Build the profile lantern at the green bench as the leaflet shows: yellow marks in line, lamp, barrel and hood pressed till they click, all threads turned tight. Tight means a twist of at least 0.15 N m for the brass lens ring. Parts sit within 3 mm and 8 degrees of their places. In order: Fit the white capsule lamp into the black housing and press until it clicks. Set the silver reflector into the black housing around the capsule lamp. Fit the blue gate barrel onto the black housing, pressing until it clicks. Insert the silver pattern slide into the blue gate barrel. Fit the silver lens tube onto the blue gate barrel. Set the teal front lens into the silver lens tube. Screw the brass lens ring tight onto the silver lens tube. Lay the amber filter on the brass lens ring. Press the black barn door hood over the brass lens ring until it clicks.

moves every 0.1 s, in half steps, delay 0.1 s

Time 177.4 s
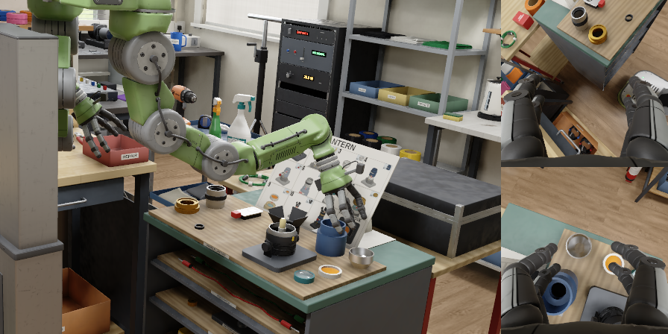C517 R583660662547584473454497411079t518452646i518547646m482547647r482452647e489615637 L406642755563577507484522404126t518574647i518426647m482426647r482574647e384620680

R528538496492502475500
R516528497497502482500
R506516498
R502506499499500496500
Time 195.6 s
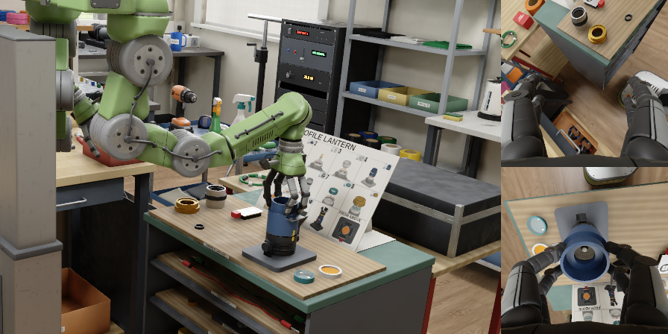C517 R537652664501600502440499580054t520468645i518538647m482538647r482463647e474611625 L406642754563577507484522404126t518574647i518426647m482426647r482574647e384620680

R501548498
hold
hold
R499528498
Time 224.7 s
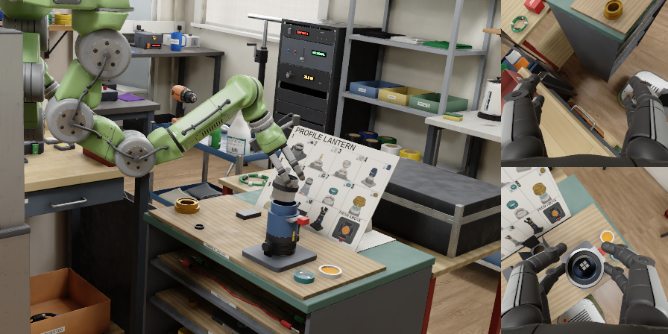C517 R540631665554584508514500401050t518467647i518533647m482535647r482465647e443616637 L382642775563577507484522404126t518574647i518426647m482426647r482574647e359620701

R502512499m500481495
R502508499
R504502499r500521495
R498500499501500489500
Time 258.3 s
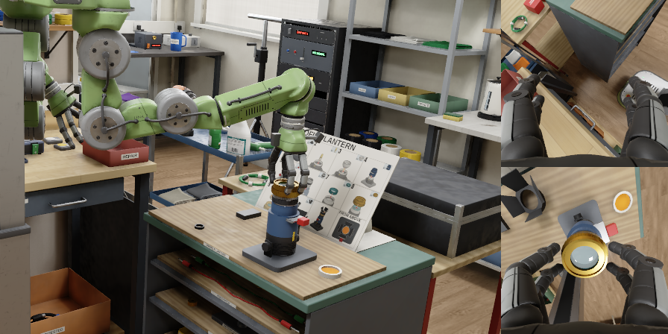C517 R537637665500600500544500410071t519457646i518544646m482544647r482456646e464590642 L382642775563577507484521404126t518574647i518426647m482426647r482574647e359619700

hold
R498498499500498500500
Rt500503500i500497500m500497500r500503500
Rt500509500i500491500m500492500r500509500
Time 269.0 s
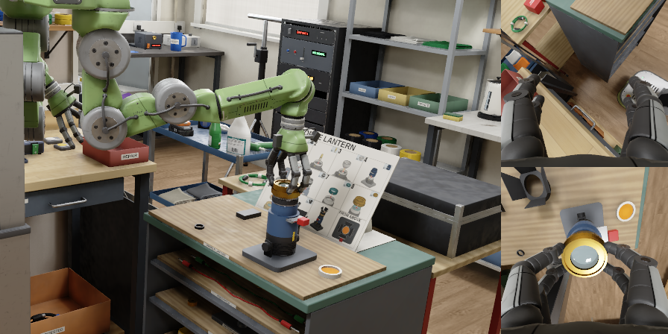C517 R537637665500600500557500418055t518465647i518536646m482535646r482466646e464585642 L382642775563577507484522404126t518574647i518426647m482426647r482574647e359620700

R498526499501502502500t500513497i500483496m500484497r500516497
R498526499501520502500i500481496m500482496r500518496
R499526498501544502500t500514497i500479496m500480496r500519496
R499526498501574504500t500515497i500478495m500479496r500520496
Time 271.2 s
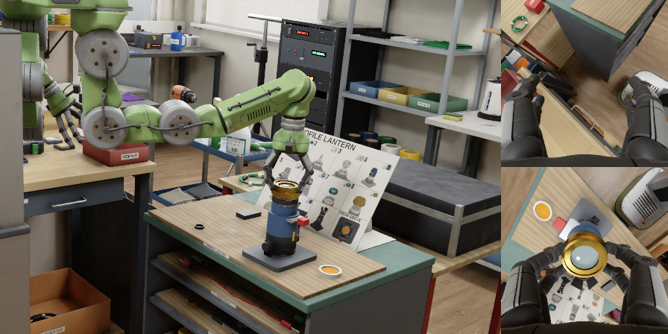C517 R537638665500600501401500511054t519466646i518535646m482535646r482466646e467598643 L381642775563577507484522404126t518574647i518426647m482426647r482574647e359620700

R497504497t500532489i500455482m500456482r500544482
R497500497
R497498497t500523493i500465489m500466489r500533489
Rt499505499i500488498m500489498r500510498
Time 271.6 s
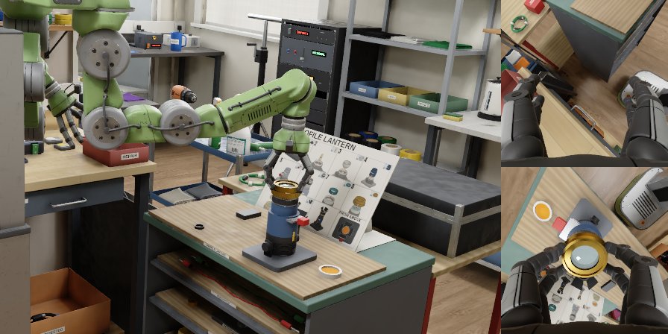C517 R537638665500600500401500511053t519467646i518536646m482535646r482466646e467597643 L382642775563577507484522404126t518574647i518426647m482426647r482574647e359620700

Rt499492501i500505501m500506501r500493501
Rt499490501i500508501m500509501r500490501
Rt500490500i500509500m500510500r500489500
Rt500495500m500507500r500493500
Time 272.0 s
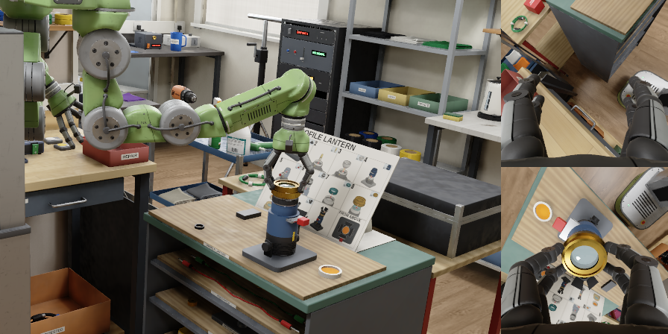C517 R537637665500600500401500511062t518461647i518538647m482538647r482462647e466597643 L382642775563577507484522404126t518574647i518426647m482426647r482574647e359620700

Rt500499500i500502500m500502500r500498500
Rt500501500r500501500
Ri500499500m500499500
Rt500501500m500499500
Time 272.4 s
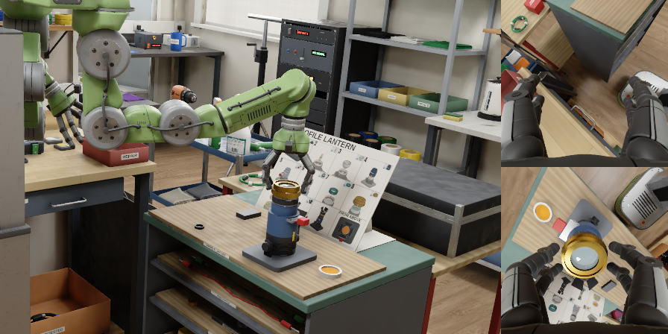C517 R537638664500600500401500512071t518456647i518543647m482544647r482457647e466597643 L382642775563577507484522404126t518574647i518426647m482426647r482574647e359620700

hold
hold
R498482499
R504464499500496500500t500498500i500503500m500502500r500498500
R529454499501478496500
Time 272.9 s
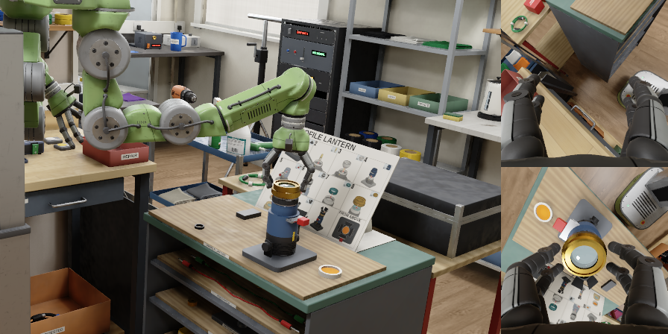C517 R537635664500600500401500511070t518457647i518543647m482544647r482457647e466597643 L382642775563577507484522404126t518574647i518426647m482426647r482574647e359620700

R555456496500456494500i500502500
R581468486500438492500
R595482475498430492500r500499500
R599508461497424490500e564468491
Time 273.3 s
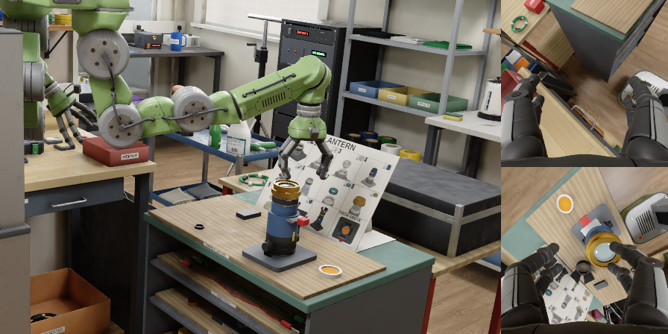C517 R552628662504600500404504473074t518455647i518545647m482545647r482455647e478587644 L382642775563577507484522404126t518574647i518426647m482426647r482574647e359620700

R593530455496422489500
R577558451496424487500
R559576453496424487500
R538594459494424487500
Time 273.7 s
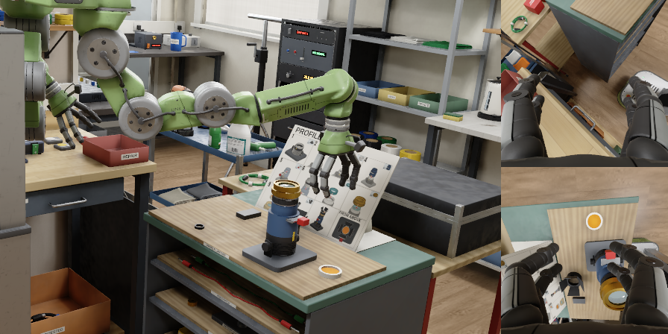C517 R569638653509600501432507427075t518455647i518545647m482545647r482455647e488586640 L382642775563577507484522404126t518574647i518426647m482426647r482574647e359619700

R525602465491424486500
R510610470490424486500
R499608475490424486500
R490600482490434488500
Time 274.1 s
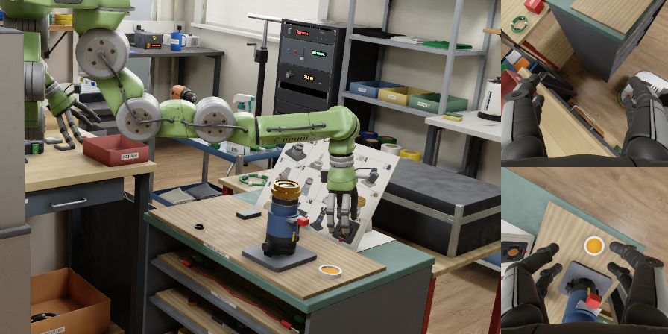C517 R573659647516599502480505402075t518455647i518545647m482545647r482455647e486596637 L382642775563577507484522404126t518574647i518426647m482426647r482574647e359619700

R487584485491444490500
R488562489493460492500
R490538495496472493500
R493518498
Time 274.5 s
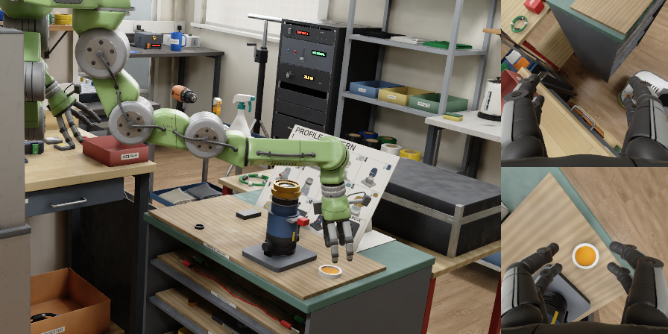C517 R572673645520598503511501401075t518455647i518545647m482545647r482455647e482603636 L382642775563577507484522404126t518574647i518426647m482426647r482574647e359619700

hold
R498500501500500500500
hold
hold
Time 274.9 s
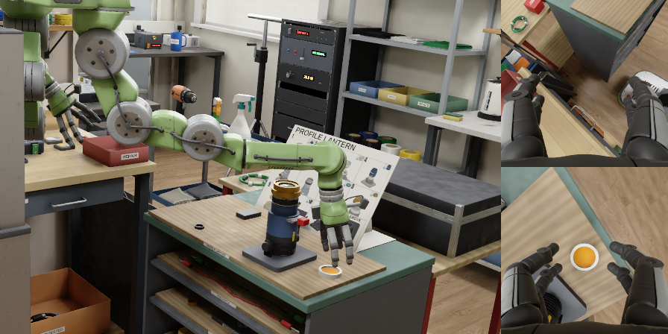C517 R572674645521598503513500401075t518455647i518545647m482545647r482455647e482603636 L382642775563577507484522404126t518574647i518426647m482426647r482574647e359619700

hold
hold
hold
R496496501
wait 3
R498512501
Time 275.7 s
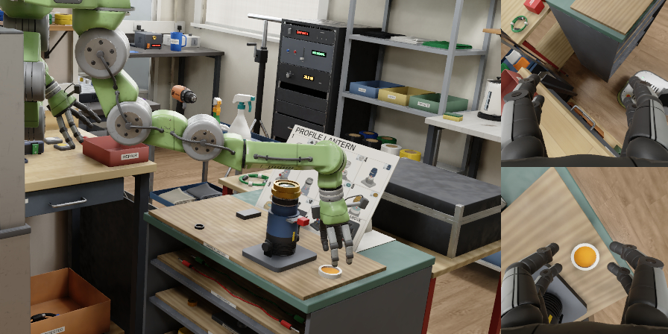C517 R571674645521598503513500401075t518455647i518545647m482545647r482455647e482603636 L382642775563577507484522404126t518574647i518426647m482426647r482574647e359619700

R500526500
R502536501
R502536501
R502530501
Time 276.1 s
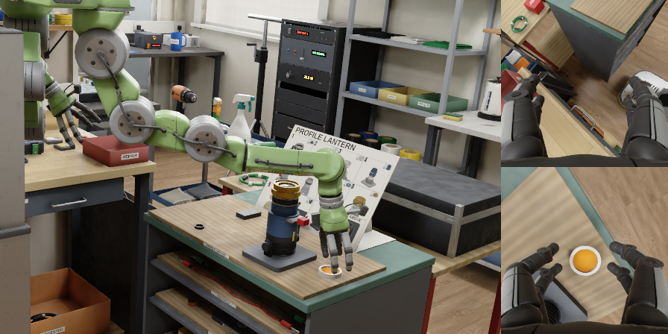C517 R572681646520598503513500401075t518455647i518545647m482545647r482455647e484604636 L382642775563577507484522404126t518574647i518426647m482426647r482574647e359619700

R500522500
R499510498
hold
R498498499
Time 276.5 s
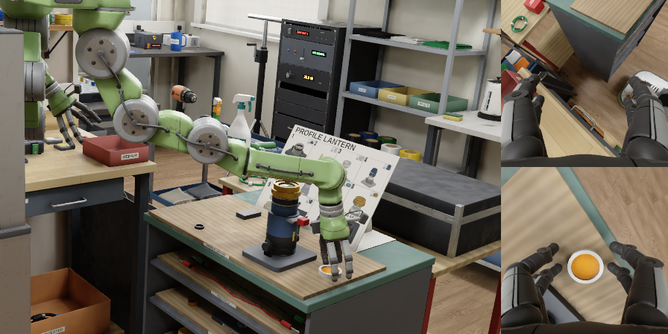C517 R573684645520598503513500401075t518455647i518545647m482545647r482455647e485605636 L382642775563577507484522404126t518574647i518426647m482426647r482574647e359619700

Rt500503500i500497500m500497500r500503500
Rt500508500i500492500m500492500r500508500
Rt500501500i500498500m500498500r500502500
Rt500506499i500491499m500491499r500509499
Rt500502500i500498500m500498500r500502500
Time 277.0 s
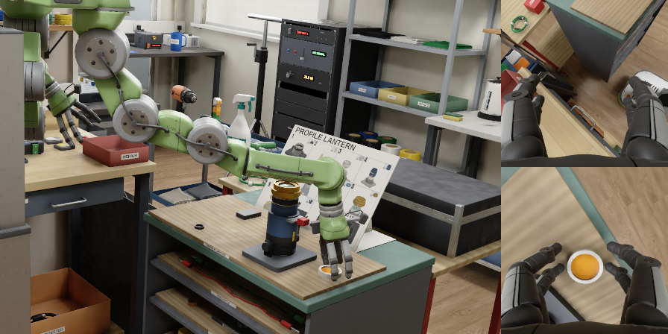C517 R573684645521598503513500401066t518459647i518541647m482541647r482459647e485605636 L382642775563577507484522404126t518574647i518426647m482426647r482574647e359619700

Rt500505500i500495500m500495500r500505500
Rt500505500i500496500m500496500r500504500
Ri500493499m500493499r500507499
Rt500510498i500484497m500483497r500517497
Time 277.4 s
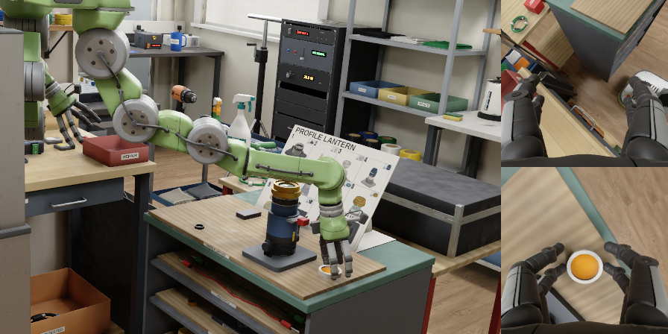C517 R573684645521598503513500401055t518465646i518535646m482536647r482464647e485605636 L382642775563577507484522404126t518574647i518426647m482426647r482574647e359619700

Rt500515496i500477494m500475494r500525494
Rt500513497i500481495
Rt500494502i500510503m500498501r500502501
hold
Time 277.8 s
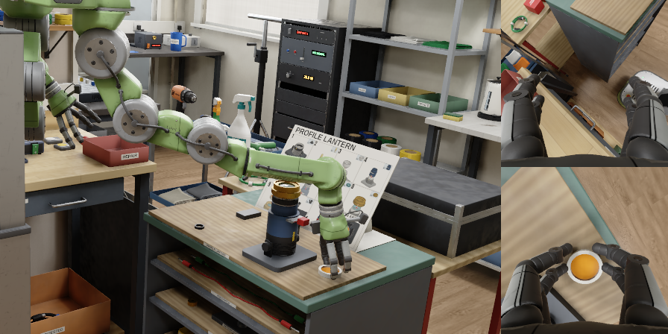C517 R573684645521598503513500401022t518478643i518516642m482535646r482465646e485605636 L382642775563577507484522404126t518574647i518426647m482426647r482574647e359619700

hold
Ri500508501
R498496501m500496499r500504499
R498482501m500495499
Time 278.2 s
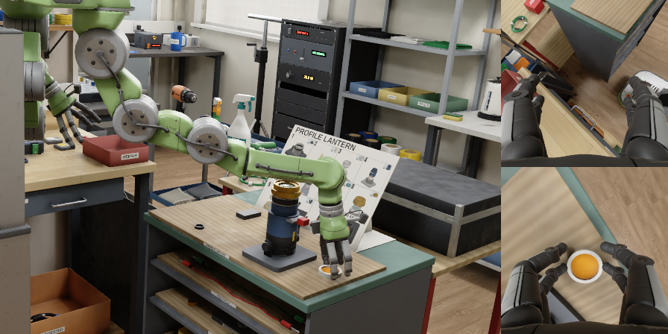C517 R573684645521598503513500401049t518467647i518532647m482536647r482464647e485605636 L382642775563577507484522404126t518574647i518426647m482426647r482574647e359619700

R502462501r500505499
R510436505500498500500m500494499
R515416508r500506499
R512400513m500494499
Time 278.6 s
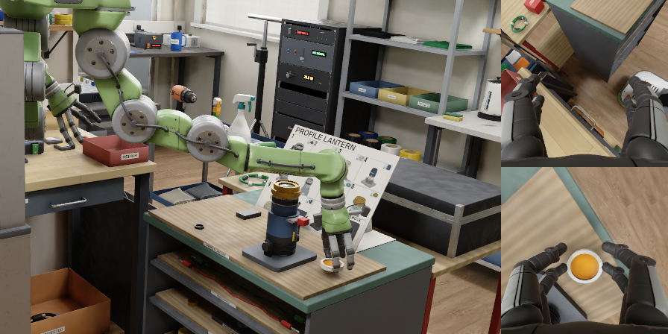C517 R574677646521598503513500401051t518467647i518533647m482536647r482464647e485603636 L382642775563577507484522404126t518574647i518426647m482426647r482574647e359619700

R505394515500498500500m500494499r500507499
R493392519m500493499r500507499e499454509 Le500502500
R482394522
R468400526501498502500r500508499
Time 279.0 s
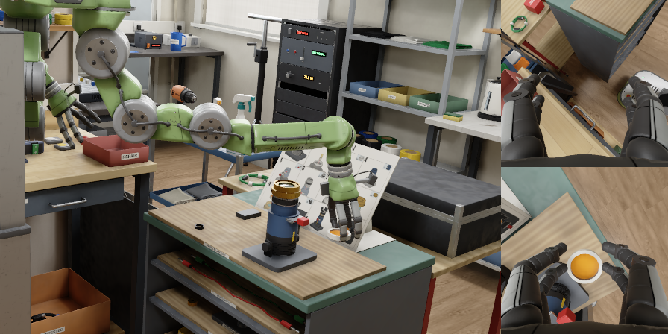C517 R575654650521598503515500401051t518467647i518534647m482535647r482464647e484593638 L382641775563577507484522404126t518574647i518426647m482426647r482574647e359619700

R456404528m500492499
R446410529500498500500r500509499
R434418531498498501500
R421430530499498502500m500491498
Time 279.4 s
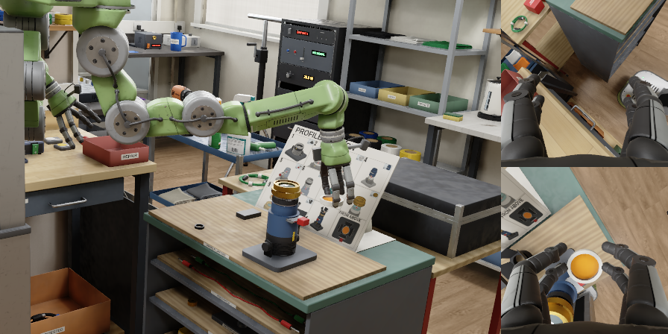C517 R566635655522598504516500401051t518467647i518534647m482535647r482465647e477589640 L382642775563577507484522404126t518574647i518426647m482426647r482574647e359620700

R413442531r500510498
R404460529501498502500m500490498e439514506
R399476527
R401500520499498502500r500510498
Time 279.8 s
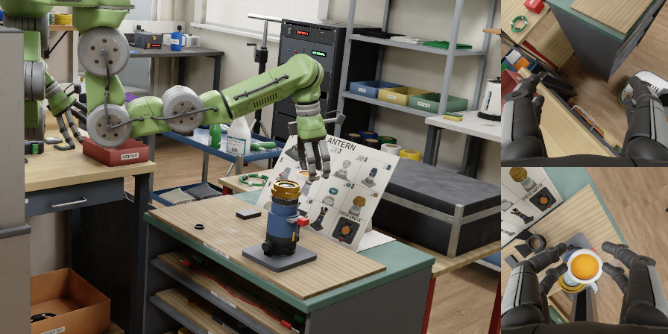C517 R548624661522597504517500402051t518467647i518534647m482535647r482465647e463591640 L382642775563577507484522404126t518574647i518426647m482426647r482574647e359620700

R410514515m500489498
R431526507r500511498
R454524501501498504500
R479516498m500488498
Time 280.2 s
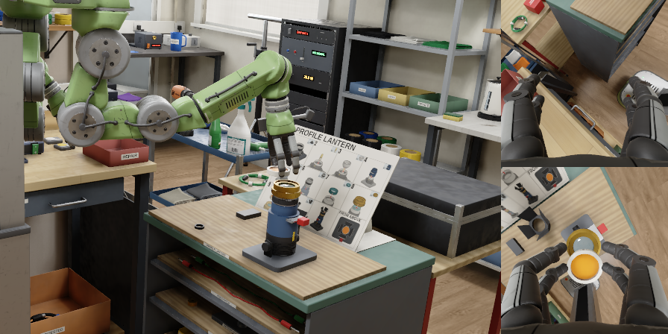C517 R533626664522597504518500402051t518467647i518534647m482535646r482465647e453596639 L382642775563577507484522404126t518574647i518426647m482426647r482574647e359620701

R493506498r500512498
R498502499
Rm500487498
hold
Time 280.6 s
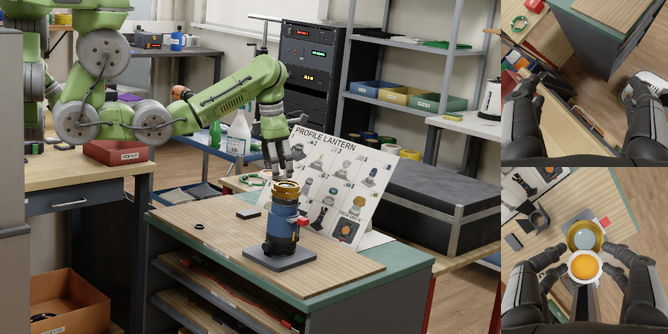C517 R531628664520598504519500402051t518467647i518534647m482535646r482465647e451598639 L382642775563577507484522404126t518574647i518426647m482426647r482574647e359620701

Rr500513498
R504500499499500502500
R513502500498500507500m500486498e526496509
R526506504498500513500r500514498e550486514
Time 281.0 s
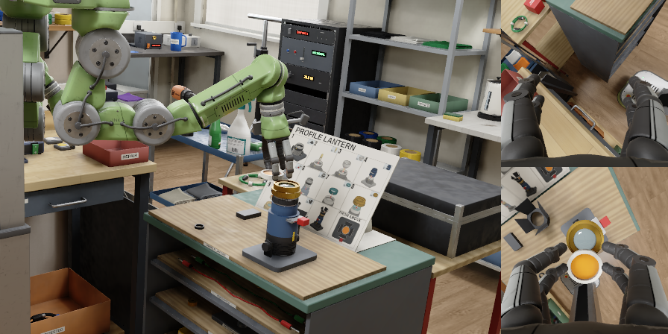C517 R532628664518598503519500402051t518467647i518534647m482535647r482465647e453597640 L382642775563577507484522404126t518574647i518426647m482426647r482574647e359620701

R540508507496500522500
R544506505495500525500m500485498
R541506504496500522500
R526506503498500513500r500515498
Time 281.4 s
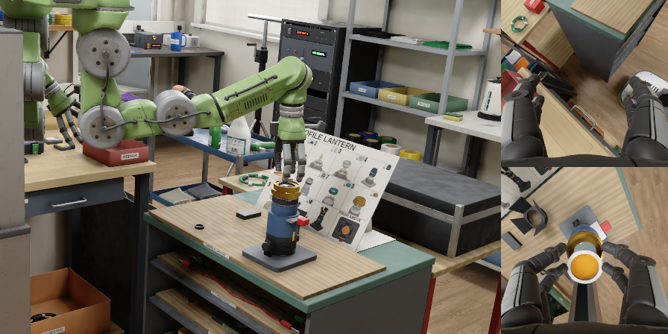C517 R540630665502600500519500402051t518467647i518534647m482535647r482465647e468590643 L382642775563577507484522404126t518574647i518426647m482426647r482574647e359620701

R511510501500500506500
R502510499m500485497
R502504499r500516497
R502500501501500489500m500484497
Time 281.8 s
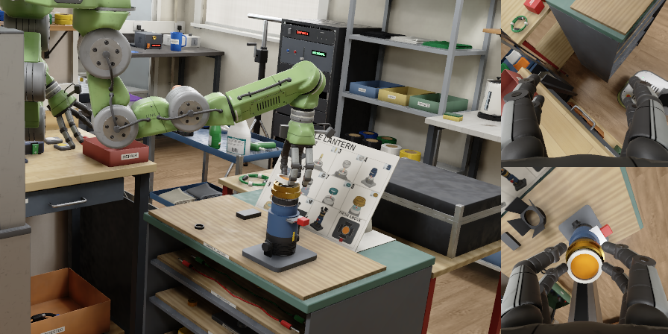C517 R542632666499600500519500402051t518467647i518534647m482535647r482465647e471589644 L382642775563577507484522404126t518574647i518426647m482426647r482574647e359620700

R498502501504500478500
R491506499506500471500
R484506496505500469500r500517497
R486504496503500476500m500483496r500517496
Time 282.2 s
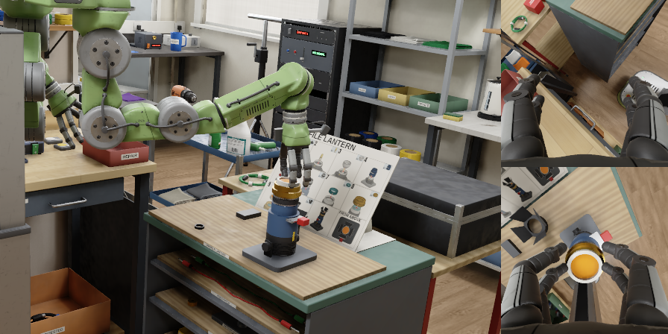C517 R542633666514599503519500402051t518467647i518534647m482535647r482465647e465595643 L382642775563577507484522404126t518574647i518426647m482426647r482574647e359620700

R491504499503500489500
hold
hold
Rt500499500
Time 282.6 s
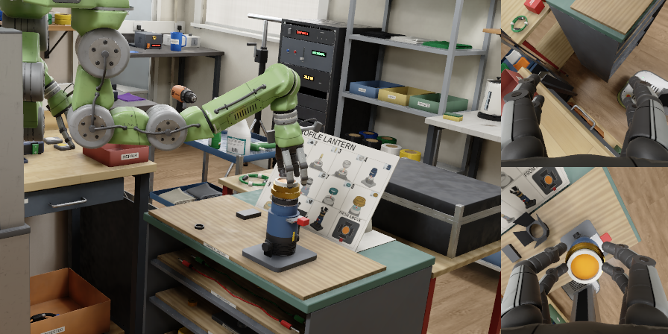C517 R541633665522598504519500402051t518467647i518534647m482535646r482465647e459601641 L382642775563577507484522404126t518574647i518426647m482426647r482574647e359620701

Rt500493500i500506500m500489498r500511498
Rt500488500i500512500m500496499r500504499
Rt500489500m500498499r500502499
Rm500499500r500500499
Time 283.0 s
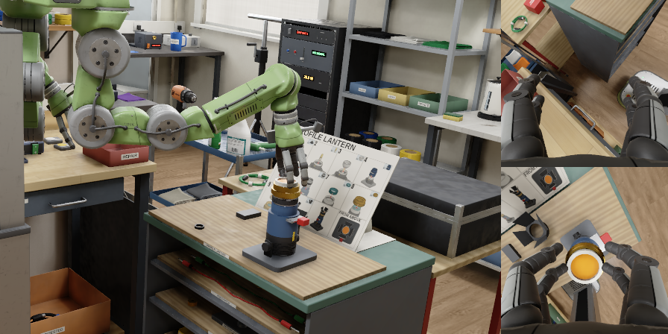C517 R541633666521598504519500402070t518457647i518542647m482535646r482464646e459601641 L382642775563577507484522404126t518574647i518426647m482426647r482574647e359620701

Rm500501501r500499500
Rm500503501r500497500
Rm500505501r500496500
Rm500507501r500494500
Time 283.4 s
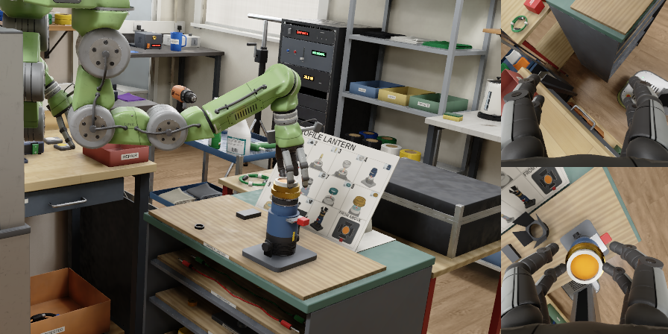C517 R541633666521598504519500402075t518455647i518545647m482536646r482462646e459601641 L382642775563577507484522404126t518574647i518426647m482426647r482574647e359620701

Rm500508501r500493501
Rm500507500
Rm500504500r500497500
hold
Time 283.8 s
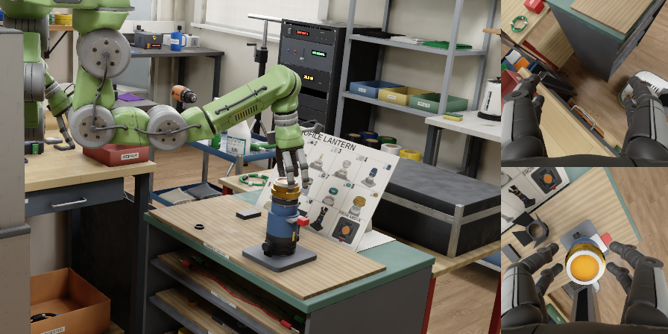C517 R541634666521598504519500402075t518455647i518545647m482545647r482455647e459601641 L382642775563577507484522404126t518574647i518426647m482426647r482574647e359620701

hold
R498480499
R503464503500498500500t500497500i500503500m500503500r500497500
R522454525500490500500t500492500i500509500m500508500r500491500
R541466550500482500500t500487500i500514500m500513500r500486500
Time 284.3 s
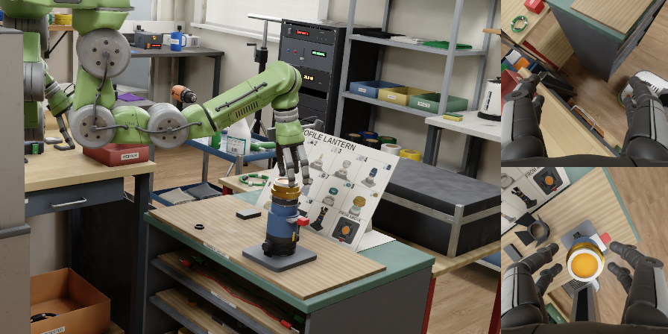C517 R541630666521598504519500402076t518454647i518546647m482546647r482455646e460599641 L382642775563577507484522404126t518574647i518426647m482426647r482574647e359620700

R547498571498476501500t500483500i500517500m500517500r500483500
R540536582498474501500t500486500i500514500m500515500r500485500
R524564585500474500500
R513576582502474499500
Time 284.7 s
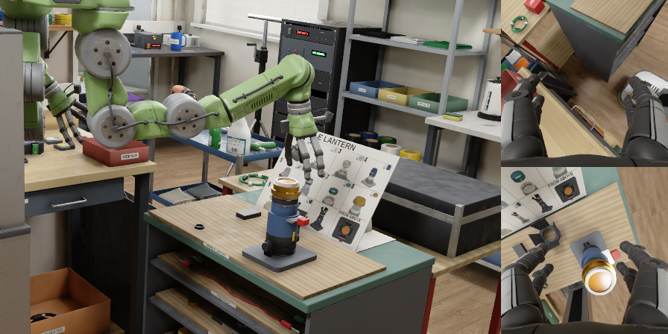C517 R550631681519598506536499407114t518435647i518564647m482565647r482435647e471595650 L382642775563577507484522404126t518574647i518426647m482426647r482574647e359620701

R504584576502474499500
R499586571501474498500i500501500
R490590570501474498500
R485590567503474497500
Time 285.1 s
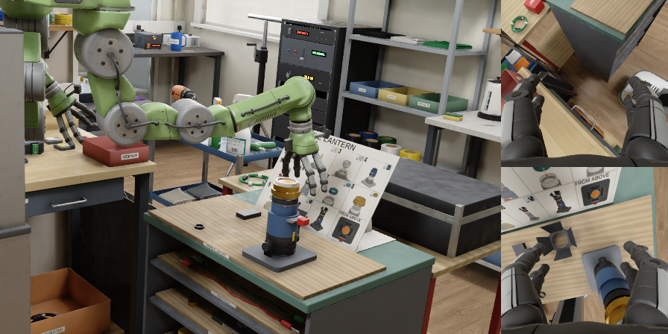C517 R551648697517598509552499415118t518433647i518567647m482567647r482433647e473600656 L382642775563577507484522404126t518574647i518426647m482426647r482574647e359620700

R474586560504474499500
R466576552502478499500
R462552535501482498500
R464528519501488498500
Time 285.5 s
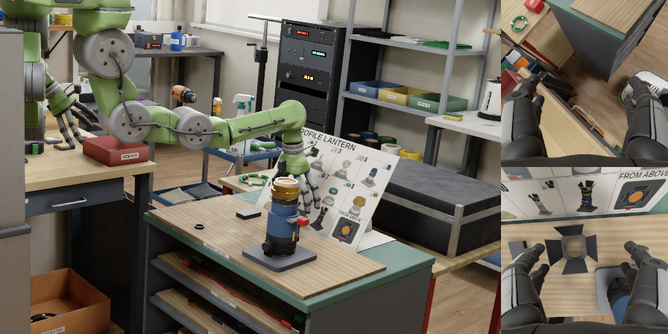C517 R547663708515598512564500424118t518433647i518567647m482567647r482433647e472605659 L382642775563577507484522404126t518574647i518426647m482426647r482574647e359620700

R476510505
R490502501502498499500
hold
hold
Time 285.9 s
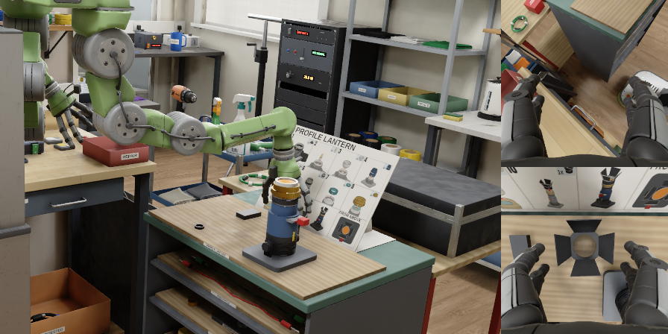C517 R542667710516598514569500427118t518433647i518567647m482567647r482433647e468608659 L382642775563577507484522404126t518574647i518426647m482426647r482574647e359620700

hold
hold
R499498496
hold
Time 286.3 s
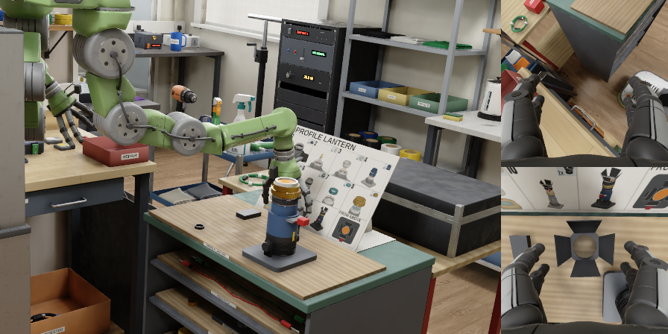C517 R542667711515598514569500427118t518433647i518567647m482567647r482433647e468608659 L382642775563577507484522404126t518574647i518426647m482426647r482574647e359620700

hold
hold
hold
R500516500
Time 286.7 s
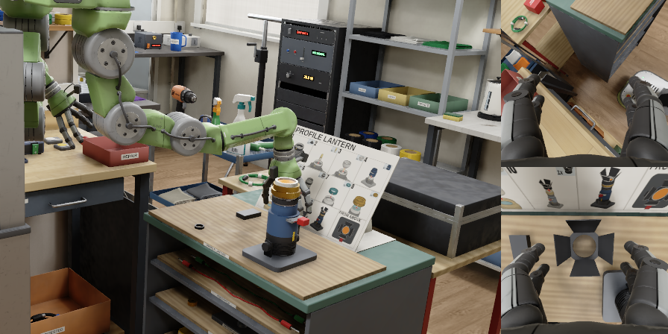C517 R542667710515598514569500427118t518433647i518567647m482567647r482433647e468608659 L382642775563577507484522404126t518574647i518426647m482426647r482574647e359620700

R501532502
R501544504
R503546503
R502542501
